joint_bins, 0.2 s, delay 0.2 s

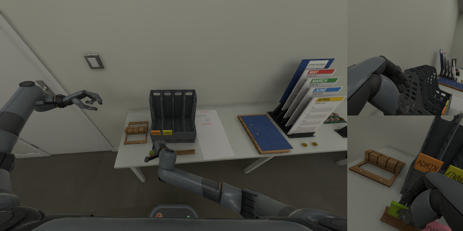R joints 15 15 -68 92 -18 -52 86, 446 121 60, 5 35 -94, 99 9 8, 1, tips 17 38 123, 24 55 124, 6 55 124, -13 40 63. L joints 32 66 -16 53 142 -87 -40, 570 407 331, -16 -80 -57, -81 44 -39, 22, tips 16 -27 123, 25 -66 124, 6 -66 125, -13 -40 66. Torso joints 749. Base. Head 1 48. Camera 129 1 742, 67 1 -74, 1 -100 0

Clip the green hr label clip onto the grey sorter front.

131 137 132 151 138 110 121 0 128 128 128 128 128 128 128 128 128 128 128 127 128 128 128 129 128 128 128 59 128 128 128 128 128 128 128 128 128 128 128 128 128 128 128 128 128 128
